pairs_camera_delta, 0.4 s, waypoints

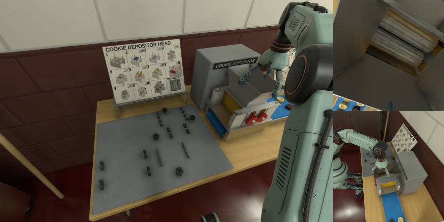R 412 -119 625, 2 70 71, -29 -68 68, 141, tips 0 -77 146, 71 39 145, -67 38 147. Base. Camera 1437, 0 -71 -70

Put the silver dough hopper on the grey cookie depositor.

position x=-1 y=+2 z=+2 rotation rx=+0.7 ry=-0.1 rz=+0.2 grip=-15 thumb thumb_x=+0 thumb_y=+16 thumb_z=+4 index index_x=-54 index_y=-16 index_z=+3 middle middle_x=+57 middle_y=-16 middle_z=+1 | base forward=+0 left=+0 turn_left=+0.0
